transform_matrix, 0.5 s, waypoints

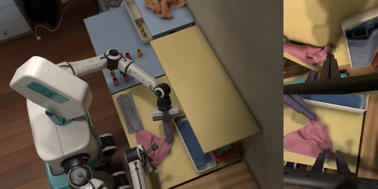R 334 -206 51, 26 2 -96, 3 -100 -1, 33. L 458 -111 46, -15 -63 -77, 97 -23 0, 2. Base. Camera 267 -600 1515, 9 46 -88, 93 -35 -9
right matrix: 0.964 0.032 0.264 0.334 0.027 -0.999 0.021 -0.206 0.265 -0.013 -0.964 0.051; gripper: 0.033
left matrix: 0.178 0.972 -0.150 0.458 0.745 -0.233 -0.625 -0.111 -0.643 0.000 -0.766 0.046; gripper: 0.002
base: 0.000 0.000 0.000

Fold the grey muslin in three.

right matrix: 0.953 0.184 0.240 0.324 0.175 -0.983 0.057 -0.206 0.246 -0.012 -0.969 0.031
left matrix: 0.178 0.973 -0.150 0.458 0.745 -0.233 -0.626 -0.111 -0.643 0.000 -0.766 0.046; gripper: 0.000
